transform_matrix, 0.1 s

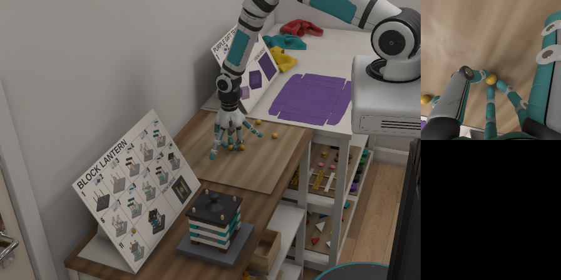R 554 -176 33, 0 0 -100, 77 -64 0, 25, tips 0 -20 147, 113 -37 129, 12 16 147, -13 17 147, -108 -35 133. Base. Camera 230 1394 1074, 21 -82 -54, -98 -22 -5
matrix: 0.640 0.768 -0.001 0.554 0.768 -0.640 0.004 -0.176 0.002 -0.004 -1.000 0.033; gripper: 0.025; thumb: 0.000 -0.020 0.147; index: 0.113 -0.037 0.129; middle: 0.012 0.016 0.147; ring: -0.013 0.017 0.147; little: -0.108 -0.035 0.133
base: 0.000 0.000 0.000

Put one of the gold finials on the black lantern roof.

matrix: 0.640 0.768 0.002 0.555 0.768 -0.640 0.003 -0.176 0.003 -0.001 -1.000 0.025; gripper: 0.016; thumb: 0.000 -0.015 0.147; middle: 0.008 0.012 0.147; ring: -0.010 0.013 0.147; little: -0.113 -0.037 0.129
